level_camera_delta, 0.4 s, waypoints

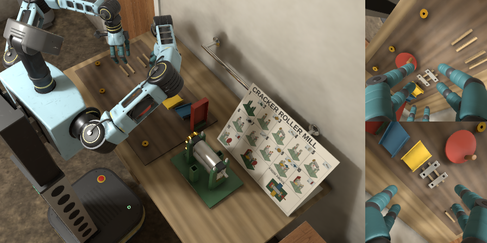R -77 1104 1050, 0 100 0, -100 0 6, 92, tips 19 -54 131, 19 54 131, -19 54 131, -19 -54 131. L -259 1083 1085, 9 99 -14, 10 13 99, 36, tips 19 26 131, 19 -26 131, -19 -26 131, -19 26 131. Base. Camera 2119, 0 82 57, 100 1 0

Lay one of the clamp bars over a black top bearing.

R450600530501438500501t500500500i500500500m500500500r500500500 L420580480497574480500t500500500i500500500m500500500r500500500 B500500500
